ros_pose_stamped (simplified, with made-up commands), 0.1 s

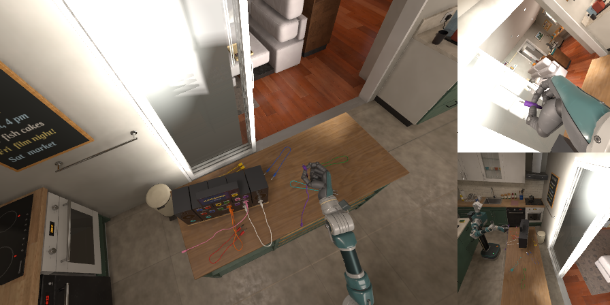R 743 -377 1458, 74 67 4, 67 -74 -1, 1, tips 18 34 106, 19 55 109, 6 45 63, -11 43 56, -22 42 51. Base. Camera 400 -139 2213, 54 4 -84, -14 -98 -14
pose: {position: {x: 0.7433, y: -0.3769, z: 1.4578}, orientation: {x: -0.647, y: -0.246, z: -0.673, w: 0.261}}
gripper: {position: 0.0010}
thumb: {thumb_x: 0.0176, thumb_y: 0.0343, thumb_z: 0.1063}
index: {index_x: 0.0195, index_y: 0.0553, index_z: 0.1088}
middle: {middle_x: 0.0063, middle_y: 0.0454, middle_z: 0.0625}
ring: {ring_x: -0.0105, ring_y: 0.0427, ring_z: 0.0558}
little: {little_x: -0.0221, little_y: 0.0416, little_z: 0.0510}
base: {forward: 0.0000, left: 0.0000, turn_left: 0.000}

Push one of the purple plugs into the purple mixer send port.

pose: {position: {x: 0.7605, y: -0.3661, z: 1.4627}, orientation: {x: -0.650, y: -0.237, z: -0.676, w: 0.253}}
gripper: {position: 0.0001}
thumb: {thumb_x: 0.0185, thumb_y: 0.0413, thumb_z: 0.1023}
index: {index_x: 0.0206, index_y: 0.0468, index_z: 0.1038}
middle: {middle_x: 0.0063, middle_y: 0.0455, middle_z: 0.0625}
ring: {ring_x: -0.0099, ring_y: 0.0427, ring_z: 0.0562}
little: {little_x: -0.0213, little_y: 0.0408, little_z: 0.0518}
base: {forward: 0.0001, left: -0.0001, turn_left: 0.000}
